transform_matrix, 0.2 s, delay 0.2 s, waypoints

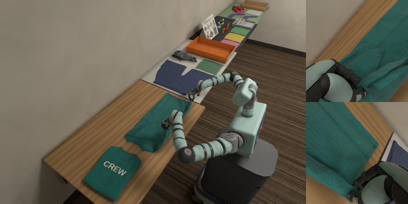R 538 -259 64, -20 0 -98, 98 1 -20, 0, tips 13 36 102, 17 48 105, 4 47 104. L 512 250 173, -14 0 -99, -99 -1 14, 0, tips 15 -37 103, 18 -49 105, 4 -46 104. Base. Camera 75 1070 1302, 41 -60 -68, -83 -56 0
right matrix: -0.008 0.979 -0.203 0.538 1.000 0.008 -0.001 -0.259 0.000 -0.203 -0.979 0.064; gripper: 0.000; thumb: 0.013 0.036 0.102; index: 0.017 0.048 0.105; middle: 0.004 0.047 0.104
left matrix: 0.006 -0.990 -0.143 0.512 -1.000 -0.005 -0.003 0.250 0.002 0.143 -0.990 0.173; gripper: 0.000; thumb: 0.015 -0.037 0.103; index: 0.018 -0.049 0.105; middle: 0.004 -0.046 0.104
base: 0.000 0.000 0.000

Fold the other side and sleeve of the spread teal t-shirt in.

right matrix: -0.009 0.965 -0.264 0.555 1.000 0.007 -0.006 -0.260 -0.004 -0.264 -0.965 0.066; gripper: 0.001; thumb: 0.015 0.049 0.096; index: 0.017 0.036 0.100; middle: 0.004 0.043 0.102
left matrix: 0.006 -0.996 -0.086 0.576 -1.000 -0.006 0.001 0.254 -0.002 0.086 -0.996 0.173; thumb: 0.015 -0.051 0.096; index: 0.017 -0.036 0.100; middle: 0.004 -0.043 0.102
base: -0.001 0.000 0.000
